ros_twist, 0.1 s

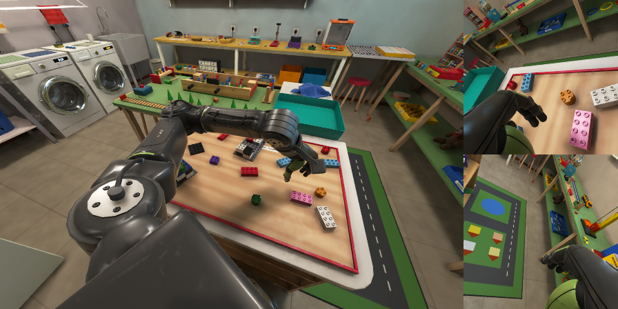R 356 -467 254, 0 0 -100, 100 0 0, 96, tips 15 -12 123, 21 106 124, 4 106 125, -13 107 122, -28 104 102. L 431 119 98, -1 0 -100, -93 37 1, 51, tips 15 -14 124, 24 -79 126, 6 -80 125, -10 -41 65, -22 -39 59. Base. Head 44 45. Camera 79 56 485, 50 50 -71, 70 -71 0

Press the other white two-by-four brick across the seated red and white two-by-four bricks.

right_twist: {linear: {x: 0.002, y: -0.005, z: -0.003}, angular: {x: 0.00, y: 0.00, z: 0.00}}
right_gripper: {position: 0.096}
right_thumb: {thumb_x: 0.000, thumb_y: 0.000, thumb_z: 0.000}
right_index: {index_x: 0.000, index_y: 0.000, index_z: 0.000}
right_middle: {middle_x: 0.000, middle_y: 0.000, middle_z: 0.000}
right_ring: {ring_x: 0.000, ring_y: 0.000, ring_z: 0.000}
right_little: {little_x: 0.000, little_y: 0.000, little_z: 0.000}
left_twist: {linear: {x: -0.032, y: -0.242, z: -0.028}, angular: {x: 0.05, y: 0.03, z: -0.67}}
left_gripper: {position: 0.051}
left_thumb: {thumb_x: 0.000, thumb_y: 0.000, thumb_z: 0.000}
left_index: {index_x: 0.000, index_y: 0.000, index_z: 0.000}
left_middle: {middle_x: 0.000, middle_y: 0.000, middle_z: 0.000}
left_ring: {ring_x: 0.000, ring_y: 0.000, ring_z: 0.000}
left_little: {little_x: 0.000, little_y: 0.000, little_z: 0.000}
cmd_vel: {linear: {x: 0.000, y: 0.000}, angular: {z: 0.00}}
head: {pan: 0.00, tilt: 0.00}
